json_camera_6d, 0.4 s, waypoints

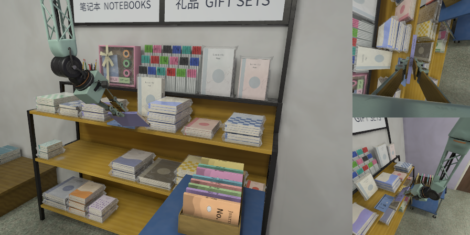R -270 -28 1193, 43 49 76, -24 87 -42, 12. Base. Camera 590, 4 -97 -26
{"arm": {"position": [-0.270, -0.028, 1.193], "rotation": [0.871, 0.000, -0.492, -0.240, 0.874, -0.424], "gripper": 0.012}, "base": [0.000, 0.000, 0.000]}

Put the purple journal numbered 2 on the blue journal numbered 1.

{"arm": {"position": [-0.352, -0.017, 1.255], "rotation": [0.917, 0.103, -0.386, -0.165, 0.978, -0.130], "gripper": 0.000}, "base": [0.000, 0.000, 0.000]}
